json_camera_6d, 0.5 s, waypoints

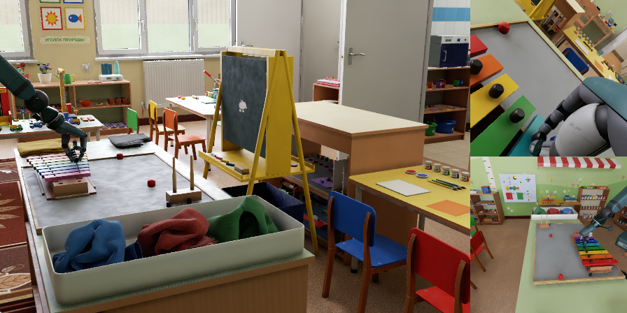R -548 4 1787, 1 97 24, 87 -13 48, 3, tips 16 33 124, 16 58 126, 7 45 63. Base. Camera 534, 0 -97 -25
{"arm": {"position": [-0.548, 0.004, 1.787], "rotation": [-0.502, -0.205, 0.841, 0.865, -0.132, 0.484], "gripper": 0.003, "thumb": [0.016, 0.033, 0.124], "index": [0.016, 0.058, 0.126], "middle": [0.007, 0.045, 0.063]}, "base": [0.000, 0.000, 0.000]}

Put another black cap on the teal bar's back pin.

{"arm": {"position": [-0.551, 0.005, 1.789], "rotation": [-0.501, -0.204, 0.841, 0.865, -0.132, 0.483], "gripper": 0.000, "thumb": [0.017, 0.043, 0.121], "index": [0.017, 0.049, 0.123], "middle": [0.007, 0.045, 0.063]}, "base": [0.000, 0.000, 0.000]}
